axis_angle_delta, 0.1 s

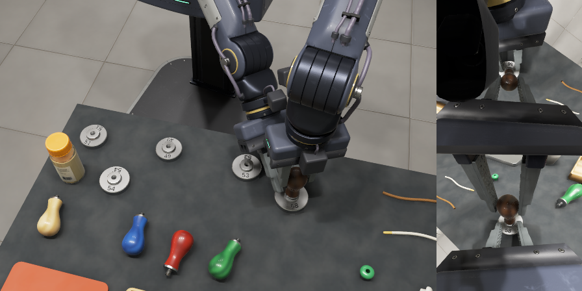R 505 425 26, 50 58 -64, 75 -66 0, 30. L 520 439 76, 0 0 -100, -58 82 0, 34. Camera 923 480 721, -52 -23 -82, -41 91 0

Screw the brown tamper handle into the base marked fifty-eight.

right position: -0.1 -0.3 -1.0; rotation: -0.76 0.64 -0.10 1.2
left position: 0.1 0.1 -0.1; rotation: -0.01 0.00 -1.00 12.5; gripper: 4.9
